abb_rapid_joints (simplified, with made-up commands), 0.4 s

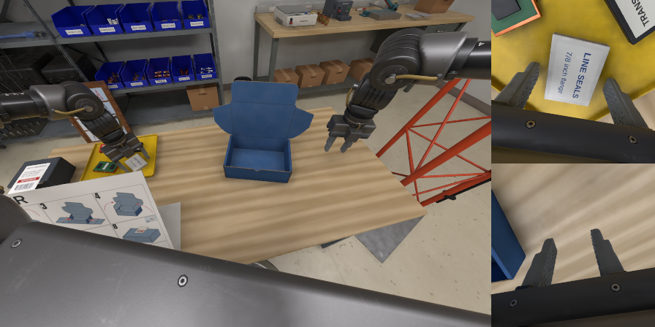R joints 113 27 -116 99 -71 16 -23, 548 -225 136, 3 0 -100, 7 -100 0, 44. L joints 108 67 -129 100 -68 3 1, 442 524 17, 0 0 -100, 87 -49 0, 80. Torso joints 670. Base. Head 10 54. Camera 123 13 556, 59 10 -80, 17 -98 0
T_ROB_R: MoveAbsJ [113.0,27.0,-116.4,99.2,-71.1,16.3,-23.4], v10, fine, tool0;
T_ROB_R: g_MoveTo 43.8;
T_ROB_L: MoveAbsJ [108.3,67.2,-128.6,99.9,-67.5,3.1,1.4], v10, fine, tool0;
T_ROB_L: g_MoveTo 80.5;
Set_torso [669.5];
Set_base [0.0,0.0,0.0];
Set_head [10.0,53.5];

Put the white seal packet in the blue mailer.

T_ROB_L: MoveAbsJ [108.3,67.3,-128.6,100.0,-67.5,3.0,1.4], v10, fine, tool0;
T_ROB_L: g_MoveTo 50.5;
